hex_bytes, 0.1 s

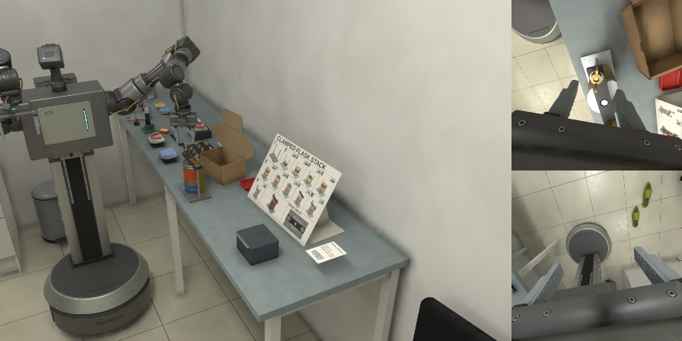R -889 688 1629, 0 100 0, -89 0 -45, 110. L -307 814 1845, 0 100 0, 100 0 -2, 56. Base. Camera 1039, 0 46 89, 100 1 0

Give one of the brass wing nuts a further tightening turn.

8008008008008008000008107FD88D80B8047D47E2800800800
